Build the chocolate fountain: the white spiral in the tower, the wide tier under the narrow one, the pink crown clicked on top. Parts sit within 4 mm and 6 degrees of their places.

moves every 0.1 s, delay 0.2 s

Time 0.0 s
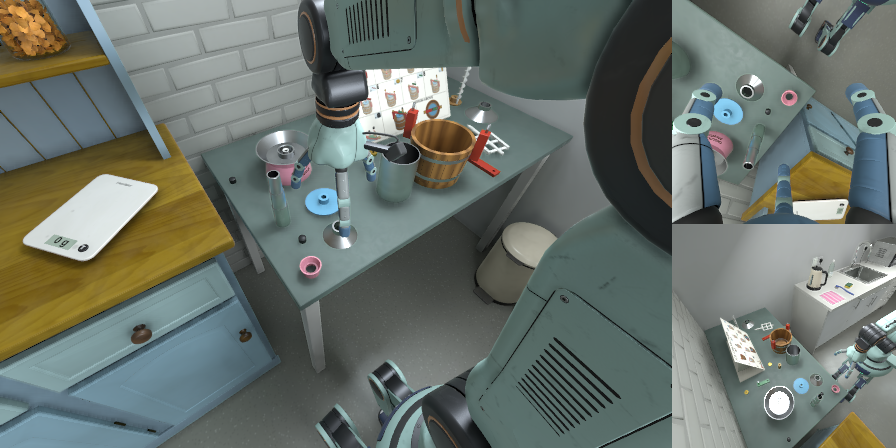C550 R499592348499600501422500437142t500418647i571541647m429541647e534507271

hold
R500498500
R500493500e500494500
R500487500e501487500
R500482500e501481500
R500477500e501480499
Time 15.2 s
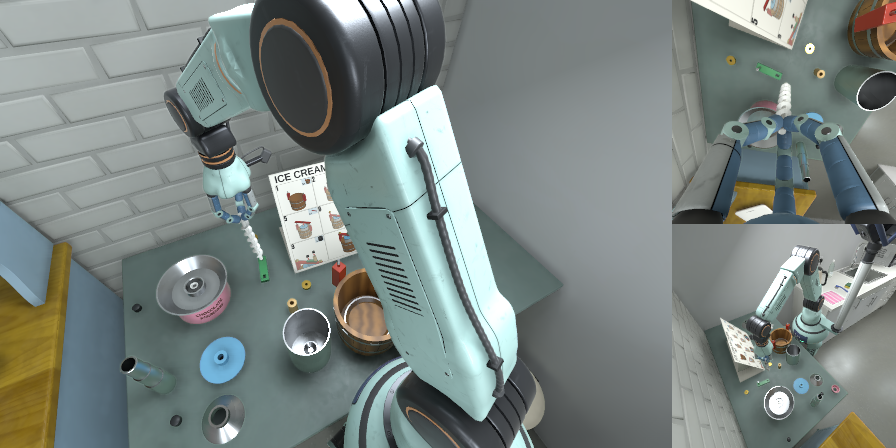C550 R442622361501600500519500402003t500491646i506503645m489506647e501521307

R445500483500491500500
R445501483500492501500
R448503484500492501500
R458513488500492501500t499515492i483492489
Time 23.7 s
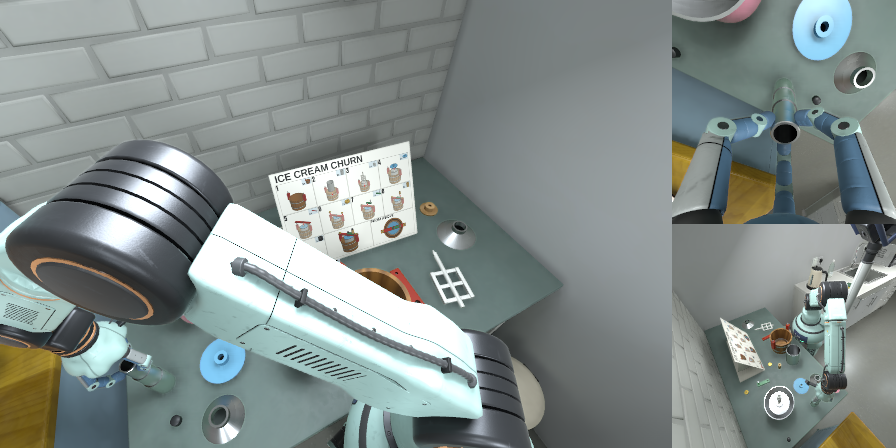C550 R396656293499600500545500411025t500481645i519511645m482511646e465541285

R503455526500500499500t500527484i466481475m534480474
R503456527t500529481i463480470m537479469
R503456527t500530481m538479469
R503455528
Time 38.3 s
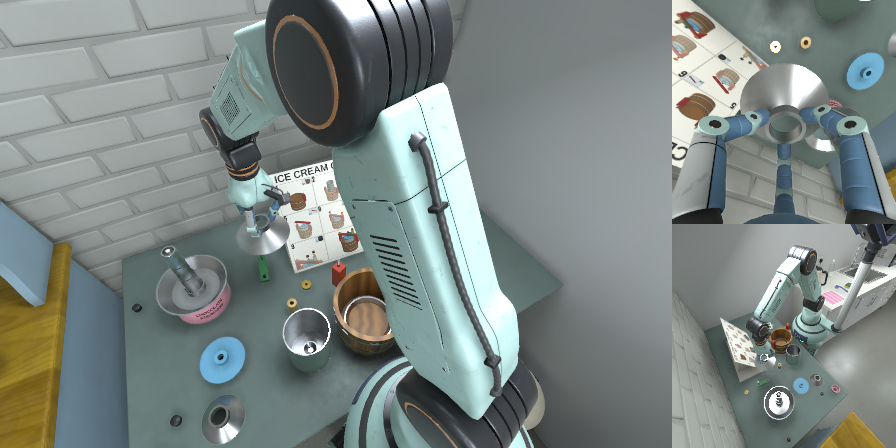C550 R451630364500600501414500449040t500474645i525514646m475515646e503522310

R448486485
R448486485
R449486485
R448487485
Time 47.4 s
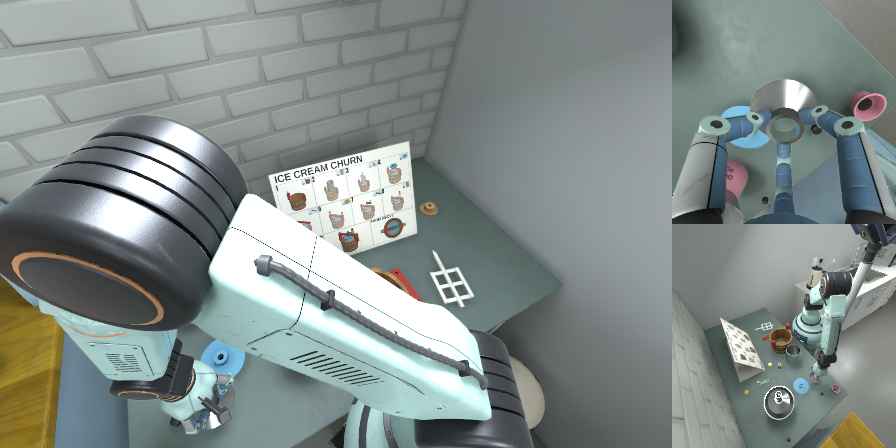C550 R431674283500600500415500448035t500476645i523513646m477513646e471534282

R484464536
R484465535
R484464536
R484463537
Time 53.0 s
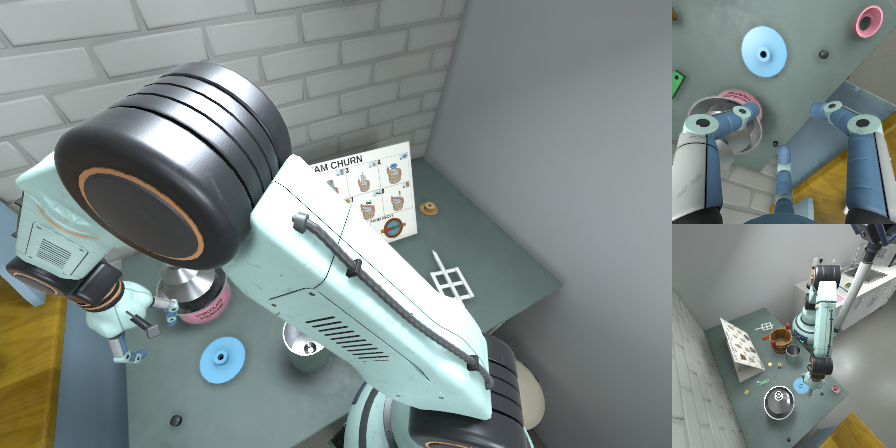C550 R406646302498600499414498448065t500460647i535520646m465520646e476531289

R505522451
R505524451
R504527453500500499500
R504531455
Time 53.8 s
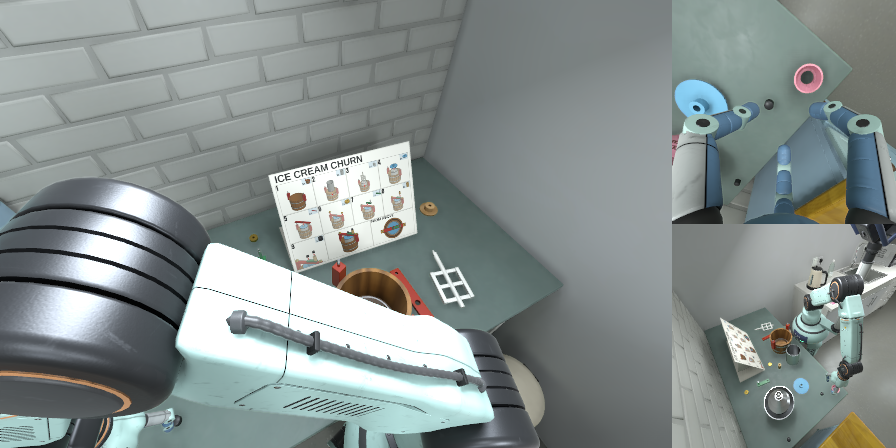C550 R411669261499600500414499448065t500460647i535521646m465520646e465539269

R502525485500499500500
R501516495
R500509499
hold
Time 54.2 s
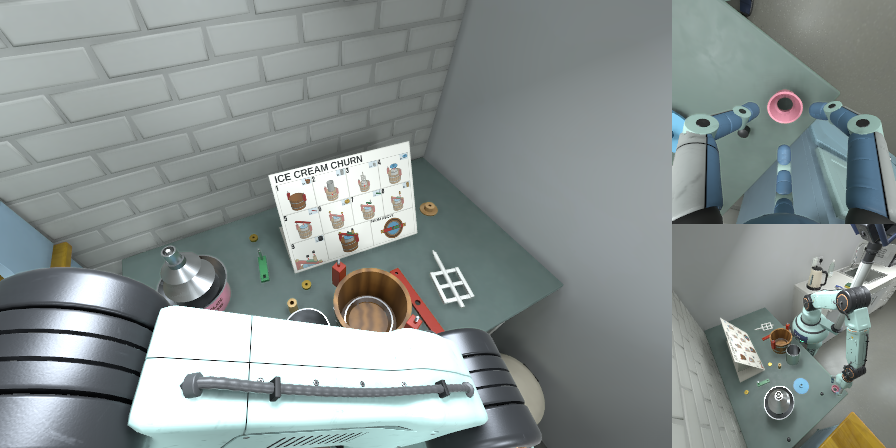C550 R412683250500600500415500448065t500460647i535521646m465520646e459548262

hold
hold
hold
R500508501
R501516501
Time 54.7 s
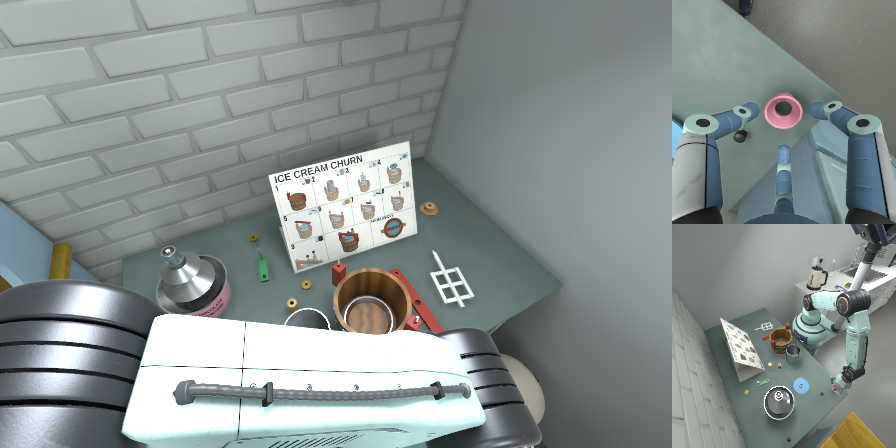C550 R412685249499600500415499448065t500460647i535521646m465520646e458549262

R500520500
R500520500t500505500i496498501m504498501
R501518500
R500513500t500505500i496497500m504498500
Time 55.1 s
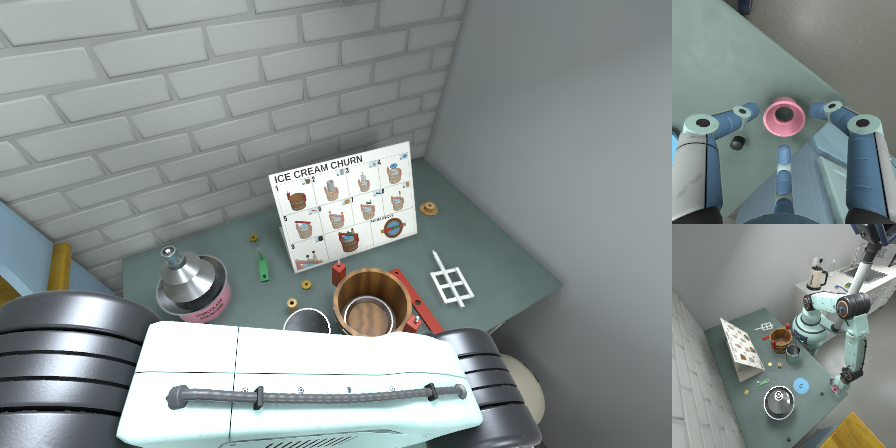C550 R412690249499600500415499448065t500460647i535521646m465520646e456553261

R499507500t500505500i495497500m504497500
Rt500505500i495497500m505497500
Rt500505500i495497500
Rt500505500i495497500m504497500
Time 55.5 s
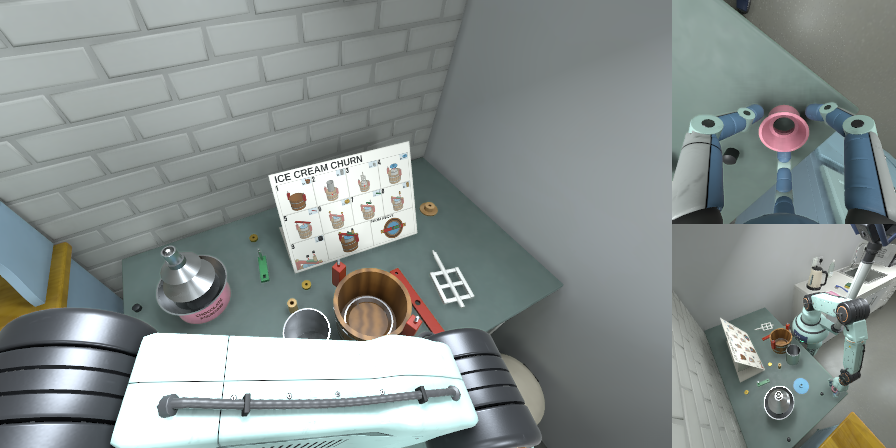C550 R412696249499600500415499448054t500466647i531518647m469518647e453558261

Rt500505500i495497500m505497500
Rt500505500i495497500m505497500
Rt500505500i495497500m505497500
Rt500506498i492495497m508496497
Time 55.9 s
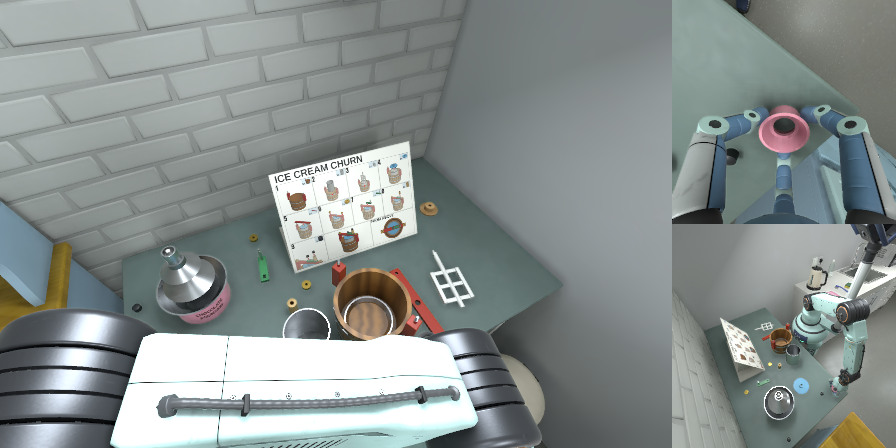C550 R412696249499600500415499448042t500472647i525515647m474515647e453558261

R500498500t500519491i476486486m524486487
R500490501t500530482i463478472m537479473
R500480504t500533480i460477468m540477469
R499472517i461478470
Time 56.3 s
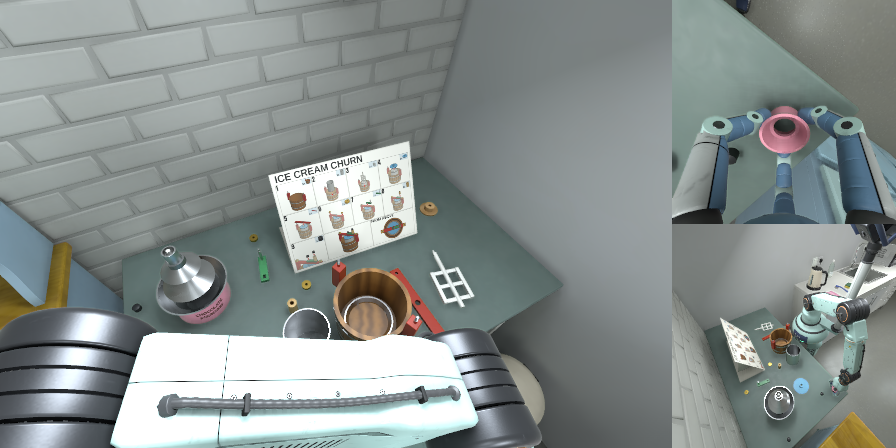C550 R412696249499600500415499448036t500475646i522513646m477513647e453557261

R497468531t500531482
R496466539t500530482i461478469
R496466542500501500500
R496467542
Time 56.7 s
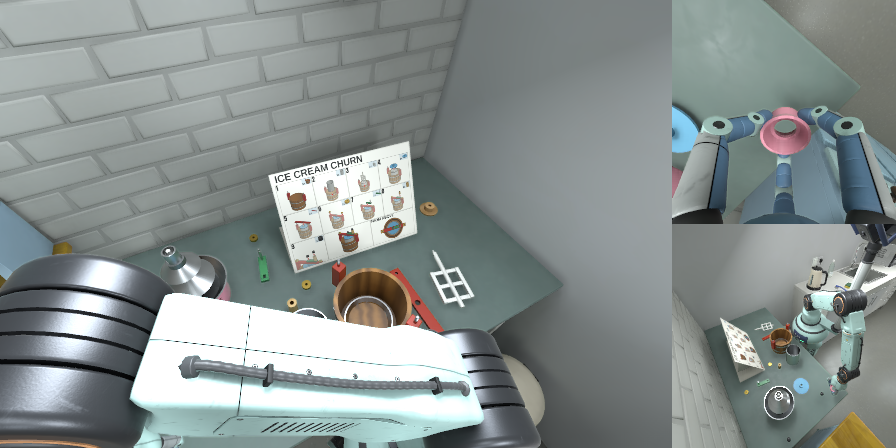C550 R411683258499600500415499448034t500477645i522513646m477513646e458549266

R496467542
R496468541
R496468541
R496467542
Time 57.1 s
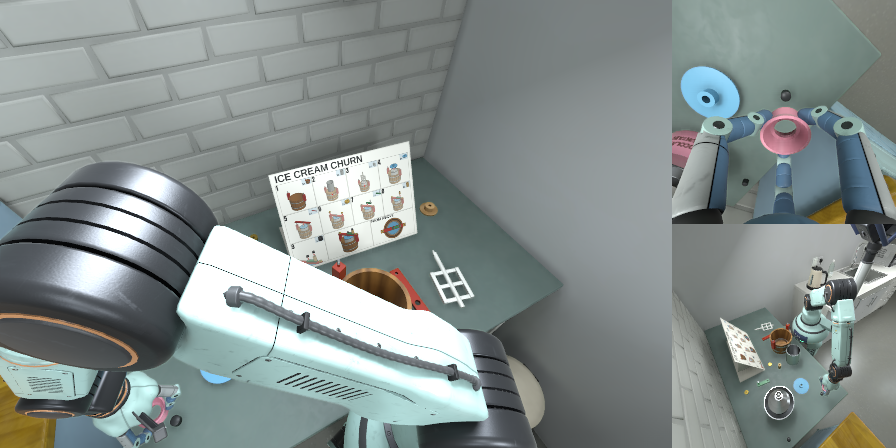C550 R409669277499600499414499448034t500477645i522513646m477513646e465540277

R496467542
R496467542
R496467542
R496468542
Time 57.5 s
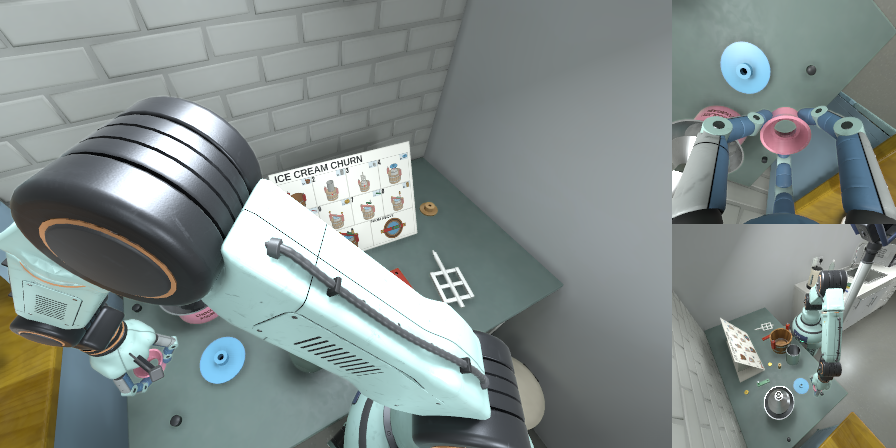C550 R407654295499600500414499448034t500477645i522513646m477513646e471534285

R496467542
R495467541
R495468542
R496471544
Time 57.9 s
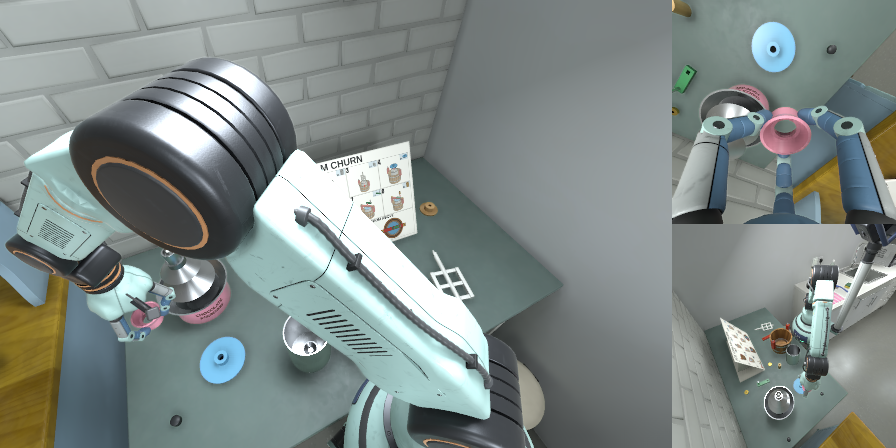C550 R406640313499600500414499448034t500477645i522513646m477513646e477531292

R496475545
R495481549t500530483i460478469m540478469
R495489549
R496502541
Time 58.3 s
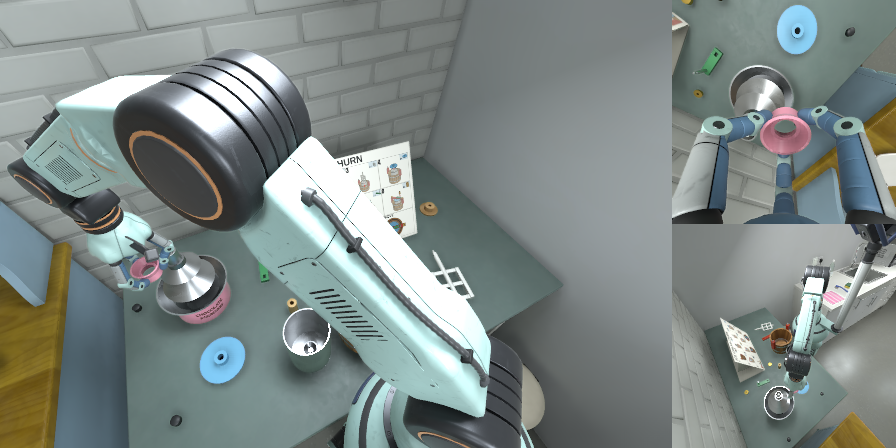C550 R404628333499600500414499448034t500477645i522513646m477513646e478532299

R497514530
R498517516
R499515506
hold
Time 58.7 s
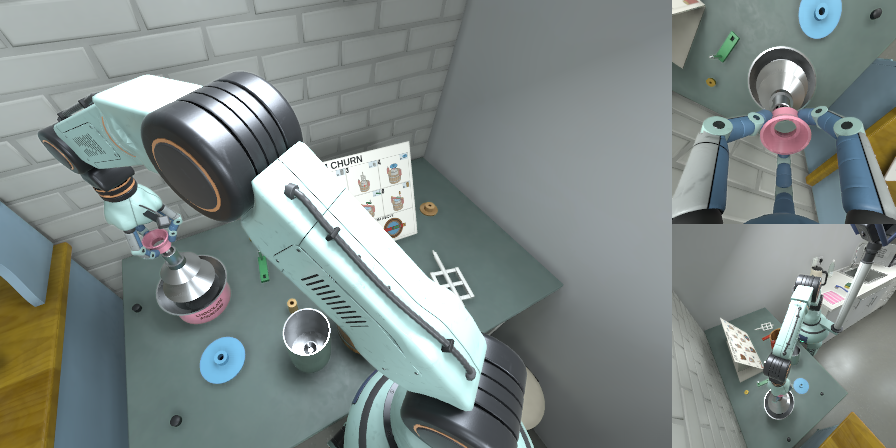C550 R402630349499600500414499448034t500477645i522513646m477513646e475539308

R500502500
hold
Ri460478469m541479469
hold
hold
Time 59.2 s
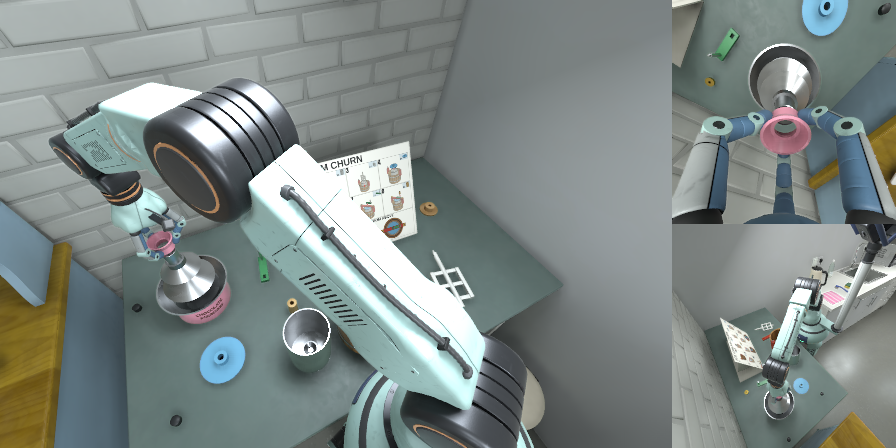C550 R402633349499600500414499448034t500477645i522513646m477513646e474541309

R500503499
R501506499500500501500
R501507500
R500508500500500501500
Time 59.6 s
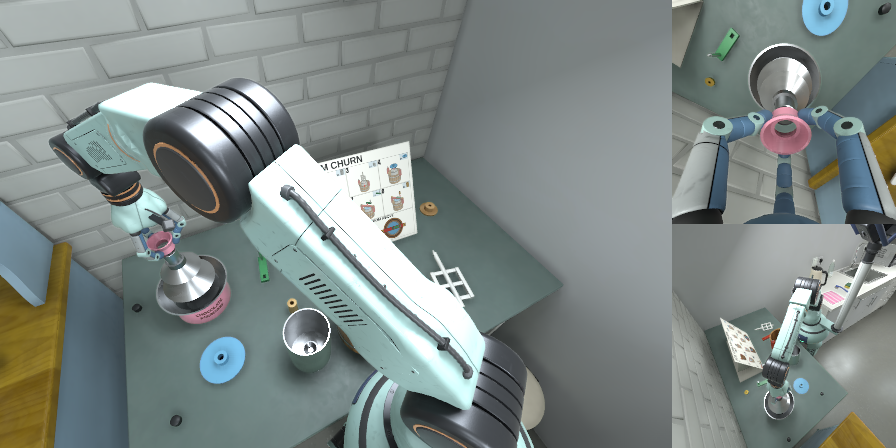C550 R402633349499600500414499448034t500477645i522513646m477514646e474541309

R500510500
R500510500
R500511500
R500512500
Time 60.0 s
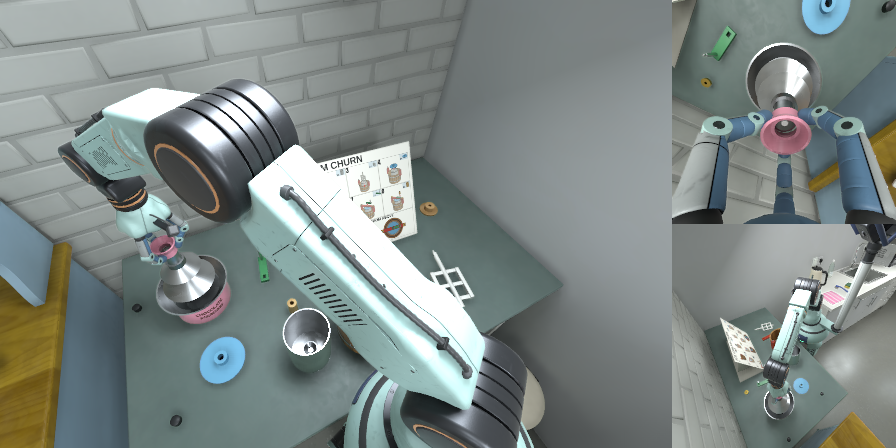C550 R402637349498600500414498448034t500477645i522513646m477514646e474542309

R500513500i460479470
R500516500
R500516499t500530482i461477470m539477470
hold
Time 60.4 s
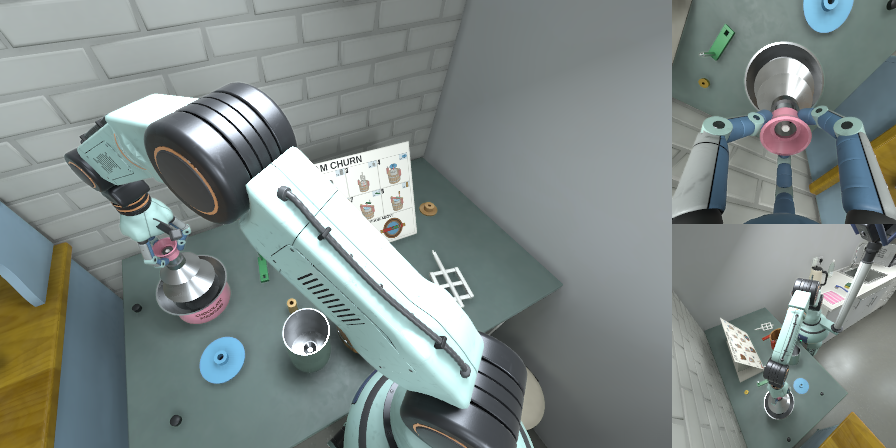C550 R401639350497600501414498448034t500477645i522513646m477514646e473543310

hold
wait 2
R500509500
R500503500
R500498500
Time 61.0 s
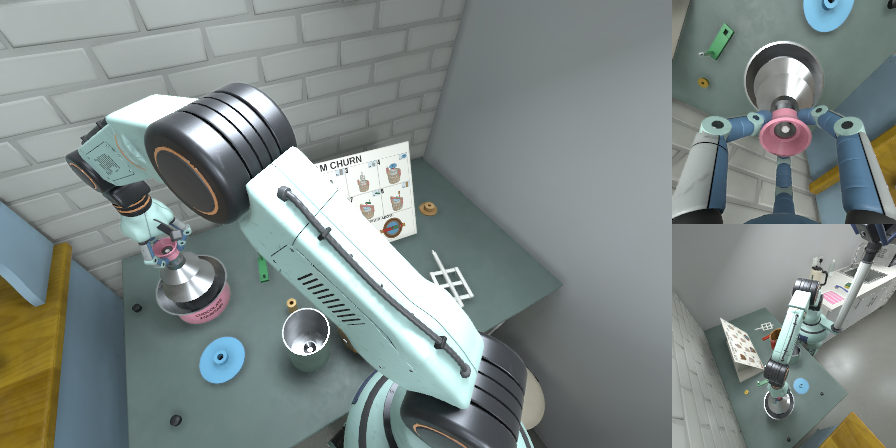C550 R401639350497600501414497448034t500477645i522513645m477513645e472543310

R500495500
R500495500
hold
hold
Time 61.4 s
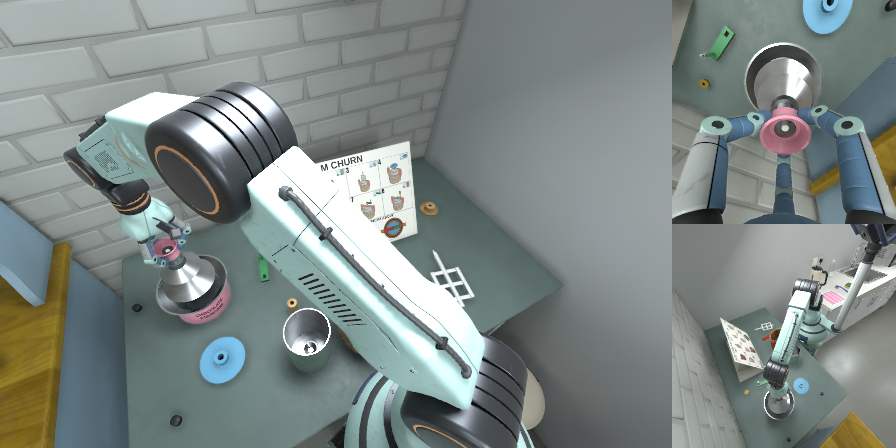C550 R402638349498600500414498448034t500477645i522512646m477513646e474542309

hold
R500501500
R500503500t500524488i468482480m531482481
Rt500508497i488493496m512493496
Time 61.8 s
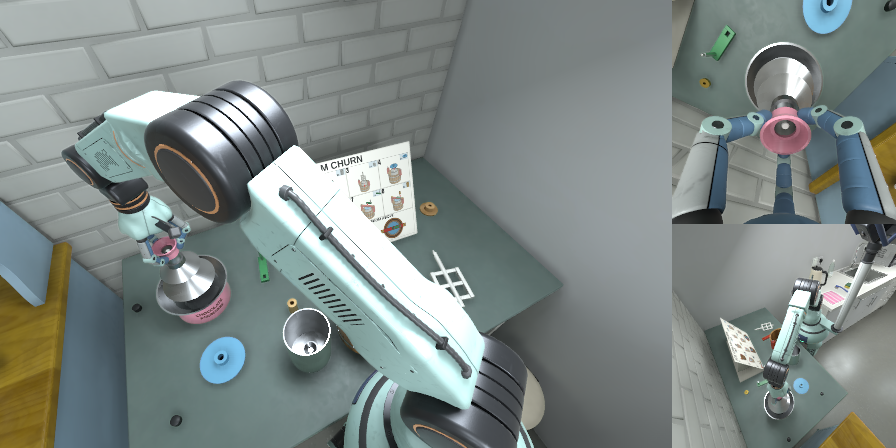C550 R402638349498600500414498448034t500477645i522512646m477513646e474542309

Rt500499500i501500500m499500500
Rt500497500i502501500m498501500
Rt500496499i504502499m496502499
Rt500489501i509506500m491505500
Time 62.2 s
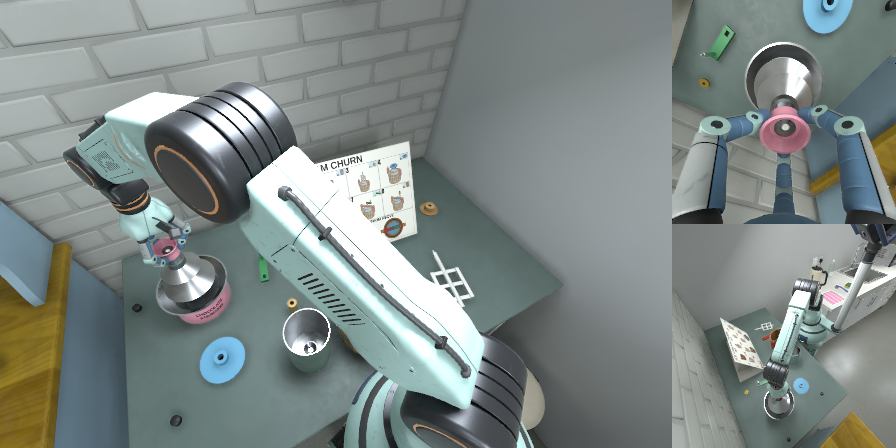C550 R402639349498600500414498448038t500474646i524513647m476514647e473542310

Rt500488501i509506500
Rt500492501i506504500m494504500
Ri502502500
hold
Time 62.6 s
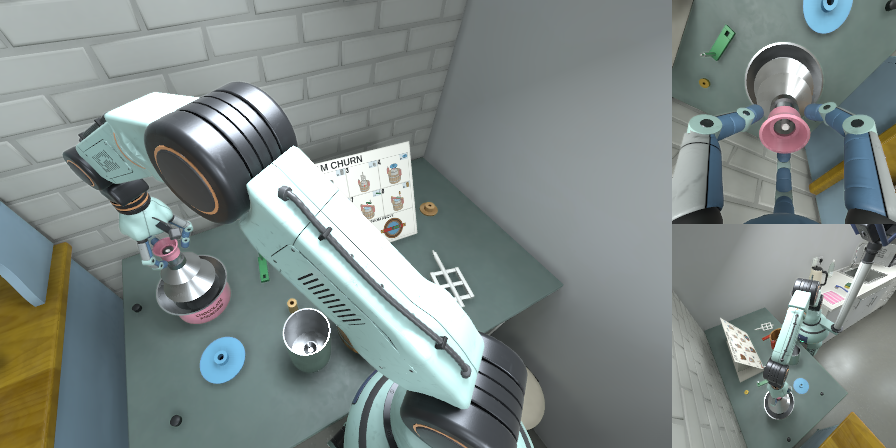C550 R402638349498600500414498448057t500463646i532518646m468518646e473542310

R500499499
R500489499
R501478499
R505468497
R510463495
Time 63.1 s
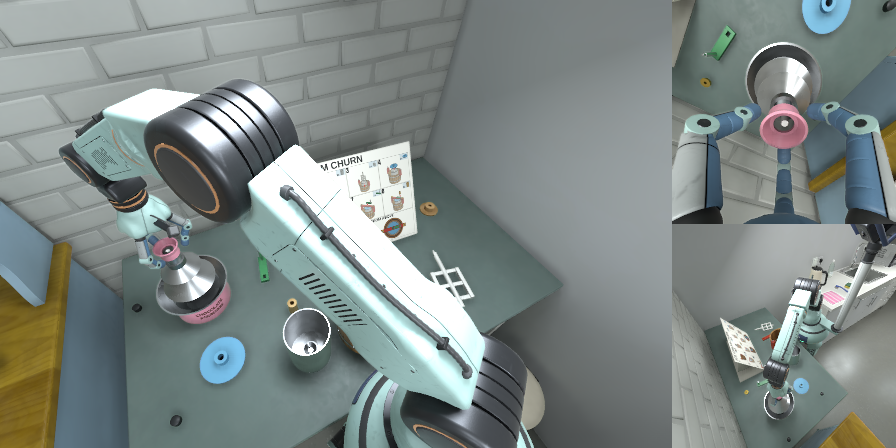C550 R402635349498600500414498448060t500462646i533519646m467519646e474542309

R518467490
R524476486
R520483487
R513489492
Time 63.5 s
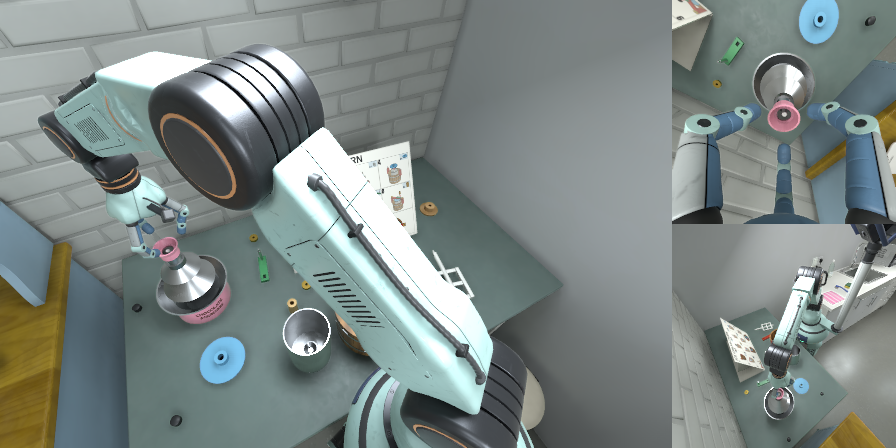C550 R408621346497600500414498448060t500462646i533519646m467519646e480533306

R506495496
hold
hold
hold
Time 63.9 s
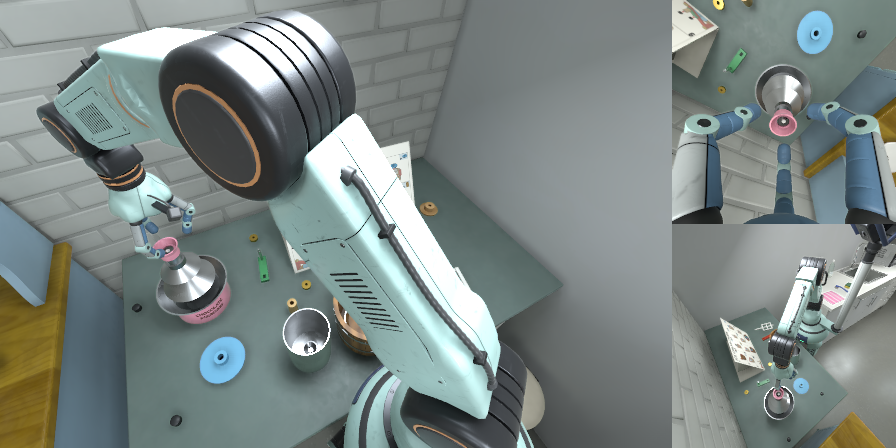C550 R413617343497600500414498448060t500462646i533519646m467519646e486527302

hold
hold
hold
hold
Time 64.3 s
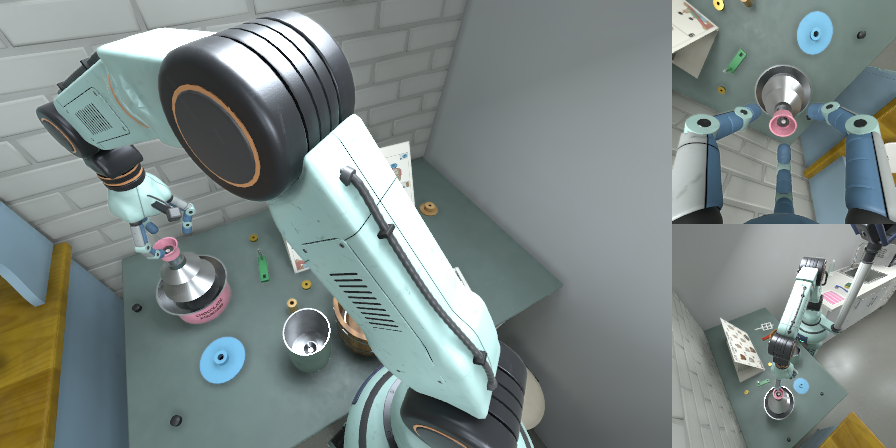C550 R413617343498600500414498448060t500462646i533519646m467519646e486527302

hold
hold
hold
hold
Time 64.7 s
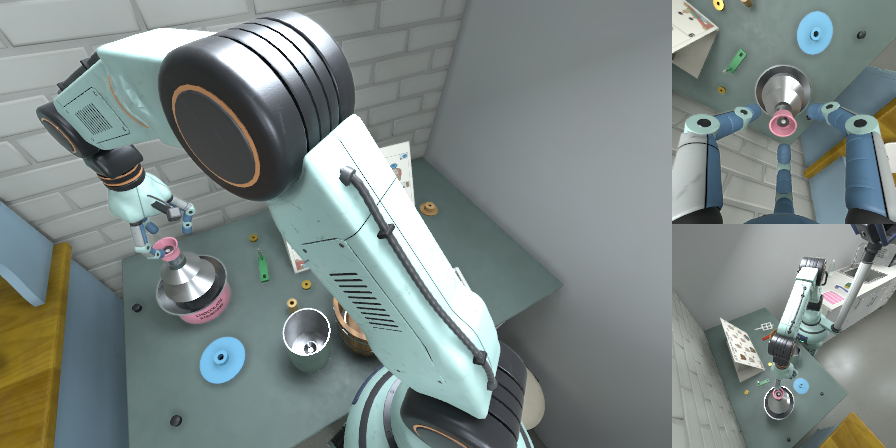C550 R413617343498600500414498448060t500462646i533519646m467519646e486527302

done
